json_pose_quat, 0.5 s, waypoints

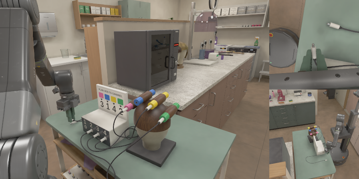R 388 414 895, 0 1 -100, 95 32 0, 10. Base. Camera 37 -359 1327, 70 63 -34, 67 -75 -3
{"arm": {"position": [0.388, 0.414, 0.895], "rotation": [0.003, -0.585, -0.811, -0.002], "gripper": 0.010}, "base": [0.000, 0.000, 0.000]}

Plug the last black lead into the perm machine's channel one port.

{"arm": {"position": [0.377, 0.394, 0.895], "rotation": [0.003, -0.845, -0.535, -0.003], "gripper": 0.000}}
